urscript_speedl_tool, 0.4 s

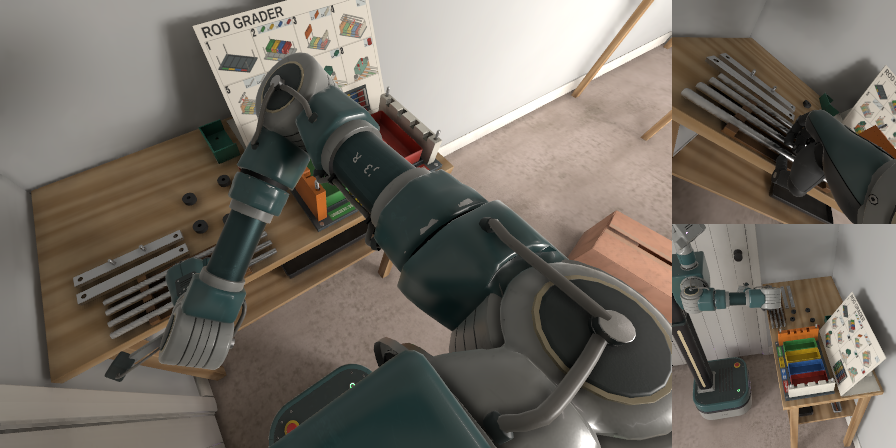R -270 561 190, -14 97 20, -51 -24 83, 8, tips 18 30 107, 18 63 105, 6 43 75, -10 40 66, -21 39 60. Base. Head -32 59. Camera 566, 0 85 52, 100 0 0

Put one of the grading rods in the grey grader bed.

speedl(in_tool([0.000, 0.000, 0.000, 0.00, 0.00, 0.00]), a=5)
rq_move(247)
set_thumb([0.000, 0.006, 0.001])
set_index([0.000, -0.007, 0.001])
set_middle([0.000, 0.000, 0.000])
set_ring([0.000, 0.000, 0.000])
set_little([0.000, 0.000, 0.000])
set_base([0.000, 0.000, 0.000])
set_head([0.00, 0.00])
